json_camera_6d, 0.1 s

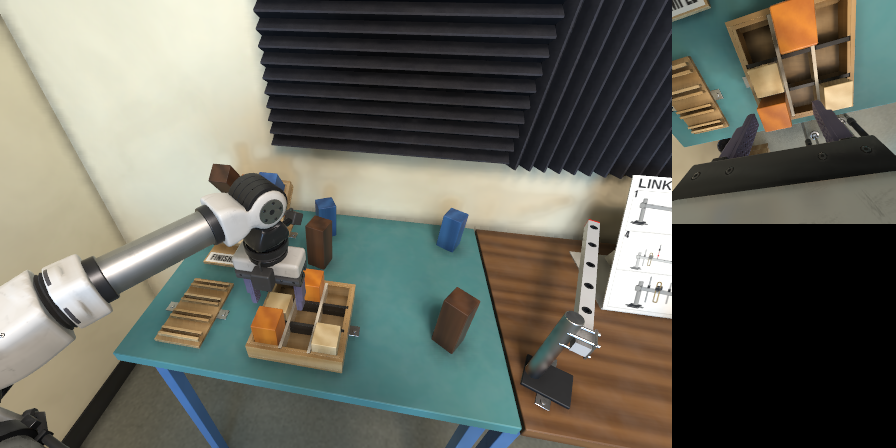R -108 139 601, 1 77 64, 98 12 -16, 76. Base. Camera 612, 0 -78 -63
{"arm": {"position": [-0.108, 0.139, 0.601], "rotation": [0.195, -0.631, 0.751, 0.981, 0.116, -0.156], "gripper": 0.076}, "base": [0.000, 0.000, 0.000]}

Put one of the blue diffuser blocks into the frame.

{"arm": {"position": [-0.063, 0.110, 0.617], "rotation": [0.240, -0.659, 0.713, 0.970, 0.126, -0.210], "gripper": 0.076}, "base": [0.000, 0.000, 0.000]}
